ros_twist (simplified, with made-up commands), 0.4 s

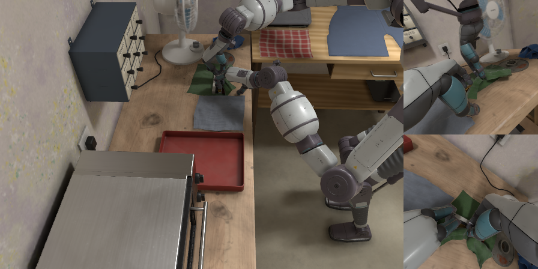R 733 -178 871, -28 2 -96, 96 -8 -28, 0, tips 18 47 154, 26 62 154, 6 61 155. L 683 -109 856, 26 -34 -90, -90 25 -35, 62, tips 22 -17 154, 30 -99 155, 6 -99 154. Base. Camera 677 1075 1855, 8 -67 -74, -100 -7 -4

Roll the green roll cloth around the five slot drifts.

right_twist: {linear: {x: 0.000, y: 0.000, z: 0.000}, angular: {x: 0.00, y: 0.00, z: 0.00}}
right_gripper: {position: 0.000}
right_thumb: {thumb_x: 0.000, thumb_y: 0.000, thumb_z: 0.000}
right_index: {index_x: 0.000, index_y: 0.000, index_z: 0.000}
right_middle: {middle_x: 0.000, middle_y: 0.000, middle_z: 0.000}
left_twist: {linear: {x: 0.035, y: -0.004, z: -0.003}, angular: {x: 0.00, y: 0.00, z: 0.00}}
left_gripper: {position: 0.062}
left_thumb: {thumb_x: 0.000, thumb_y: 0.000, thumb_z: 0.000}
left_index: {index_x: 0.000, index_y: 0.000, index_z: 0.000}
left_middle: {middle_x: 0.000, middle_y: 0.000, middle_z: 0.000}
cmd_vel: {linear: {x: 0.000, y: 0.000}, angular: {z: 0.000}}
